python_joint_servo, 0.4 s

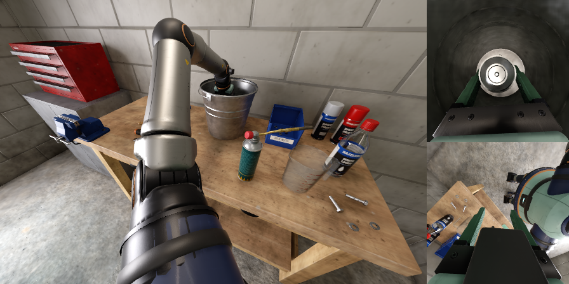R joints 158 9 -108 75 -26 106 -28, 294 -23 1287, 1 -3 -100, -100 -3 -1, 58. L joints -19 132 -34 70 -27 39 2, 397 715 1028, 33 31 -89, 68 -73 0, 65. Torso joints 330. Camera 71 80 1361, 28 72 -63, 93 -36 0
right.servo_j([2.757, 0.149, -1.887, 1.314, -0.446, 1.845, -0.493])
right.gripper.move(0.058)
left.servo_j([-0.333, 2.304, -0.594, 1.216, -0.473, 0.686, 0.034])
left.gripper.move(0.065)
torso.move(0.330)

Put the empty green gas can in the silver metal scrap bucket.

left.servo_j([-0.342, 2.299, -0.591, 1.217, -0.475, 0.678, 0.036])
left.gripper.move(0.056)
